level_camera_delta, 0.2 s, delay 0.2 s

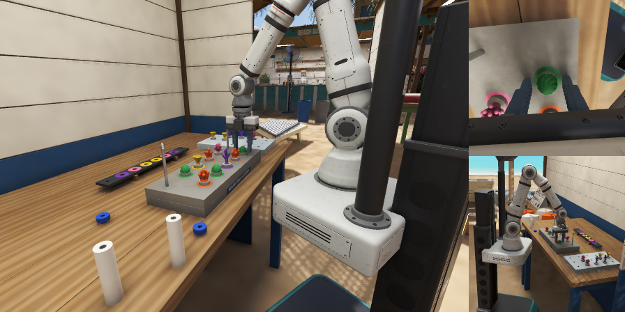R 25 241 835, 0 100 0, 92 0 -40, 43. Base. Camera 314, -1 31 95, 100 2 0

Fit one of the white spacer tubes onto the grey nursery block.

R489429456500500500507 B500500500
